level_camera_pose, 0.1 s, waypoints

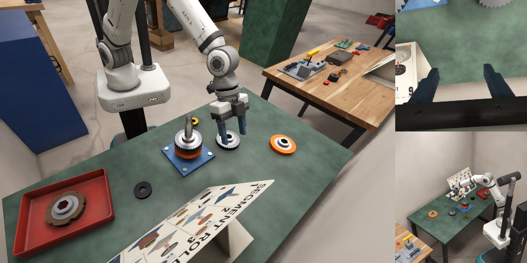R 136 418 397, 25 90 -35, 82 0 58, 66. Camera 569, 4 71 70, 100 -5 0
R534604349525590465582500558066

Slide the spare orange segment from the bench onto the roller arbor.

R552609356529590467576499565066
